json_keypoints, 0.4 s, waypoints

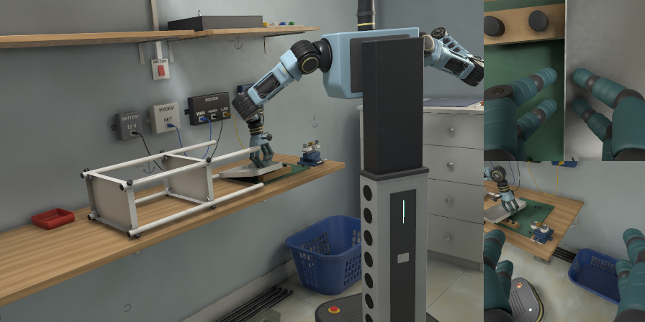R 424 -381 1241, 47 75 -46, 82 -57 -9, 112, tips 19 -66 131, 19 66 131, -19 66 131, -19 -66 131. L 432 292 857, -17 -10 -98, -37 93 -3, 15, tips 19 16 131, 19 -15 131, -19 -16 131, -19 16 131. Base. Camera -1434 938 1346, 93 -27 -23, -30 -95 -8
{"right": {"points": [367.0, -471.0, 1295.5, 370.2, -343.1, 1246.8, 477.6, -418.4, 1234.5], "thumb": [18.6, -65.8, 131.2], "index": [18.6, 65.7, 131.2], "middle": [-18.6, 65.7, 131.2], "ring": [-18.6, -65.7, 131.2]}, "left": {"points": [452.9, 303.8, 974.2, 425.7, 308.3, 856.1, 438.5, 275.9, 857.0], "thumb": [18.5, 15.6, 131.0], "index": [18.6, -15.4, 131.0], "middle": [-18.6, -15.7, 131.0], "ring": [-18.6, 15.9, 131.4]}, "base": [0.0, 0.0, 0.000]}

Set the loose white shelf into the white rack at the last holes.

{"right": {"points": [367.0, -471.2, 1295.4, 370.3, -343.3, 1246.7, 477.6, -418.6, 1234.4]}, "left": {"points": [452.6, 303.6, 973.6, 427.4, 303.5, 855.6, 436.5, 280.3, 856.3], "thumb": [18.5, 10.6, 131.0], "index": [18.6, -10.4, 131.0], "middle": [-18.6, -10.7, 131.0], "ring": [-18.6, 9.9, 131.4]}}
